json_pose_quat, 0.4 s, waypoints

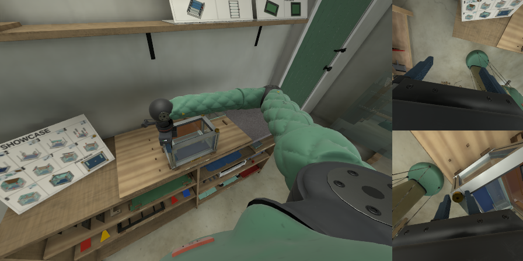R 542 -103 1051, 0 0 -100, 93 -37 0, 34. L 496 602 1434, 0 0 -100, 0 -100 0, 110. Base. Head -27 43. Camera 133 -34 1534, 64 -33 -69, -45 -89 0
{"right": {"position": [0.542, -0.103, 1.051], "rotation": [0.000, 0.828, 0.560, -0.002], "gripper": 0.034}, "left": {"position": [0.496, 0.602, 1.434], "rotation": [0.001, 1.000, 0.000, -0.001], "gripper": 0.110}, "base": [0.000, 0.000, 0.000], "head": [-0.470, 0.756]}

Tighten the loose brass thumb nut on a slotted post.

{"right": {"position": [0.543, -0.103, 1.051], "rotation": [0.000, 0.523, 0.852, 0.000]}, "left": {"position": [0.496, 0.602, 1.433]}, "head": [-0.467, 0.755]}
